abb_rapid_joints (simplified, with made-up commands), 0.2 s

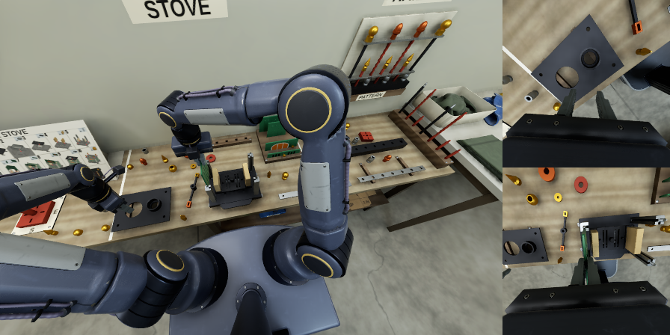R joints -40 42 8 84 -20 70 56, 400 95 266, 0 0 -100, 0 -100 0, 5. L joints 41 16 10 114 -29 43 -56, 341 410 141, 0 -1 -100, -71 -71 1, 38. Torso joints 477. Base. Camera 40 -12 756, 52 -11 -85, -20 -98 0
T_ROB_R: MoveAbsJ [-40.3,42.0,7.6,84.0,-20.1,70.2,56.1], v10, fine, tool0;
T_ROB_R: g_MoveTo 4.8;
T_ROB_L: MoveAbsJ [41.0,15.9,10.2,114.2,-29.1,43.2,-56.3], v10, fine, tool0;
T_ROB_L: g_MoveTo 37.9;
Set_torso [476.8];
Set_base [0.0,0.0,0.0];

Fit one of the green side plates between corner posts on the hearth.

T_ROB_R: MoveAbsJ [-39.7,44.2,6.8,87.0,-20.9,64.9,56.7], v200, fine, tool0;
T_ROB_R: g_MoveTo 0.0;
Set_base [-0.2,0.2,0.0];
